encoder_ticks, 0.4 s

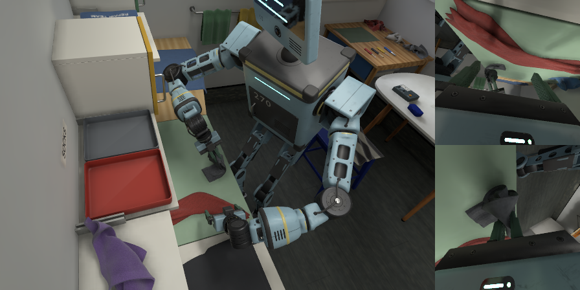R joints 75 43 -80 118 82 -66 0, 330 -69 72, -23 48 -84, -87 28 40, 12. L joints 87 34 -83 68 123 -76 -97, 501 134 79, -36 -66 -67, 88 -48 0, 110. Torso joints 442. Base. Camera 910 406 1012, -51 -42 -75, -72 69 10
2898,2532,1143,3391,2981,1301,2052,12,3035,2439,1105,2824,3446,1188,942,110,442,0,0,2048

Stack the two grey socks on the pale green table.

2879,2505,1179,3243,3183,1255,1919,6,3035,2438,1105,2823,3446,1187,942,110,442,0,0,2048
